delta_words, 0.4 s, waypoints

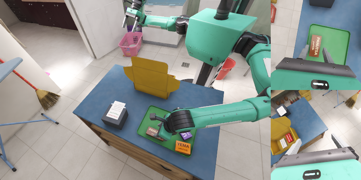R -100 396 915, -48 79 -38, -62 0 78, 110. L 39 634 242, -38 90 19, 45 1 89, 50. Base. Camera 1508, -10 77 64, 99 12 0

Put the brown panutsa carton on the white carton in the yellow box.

R right 0 L right 6 down 38 near 2 tipaway 0 open 5 B500500500
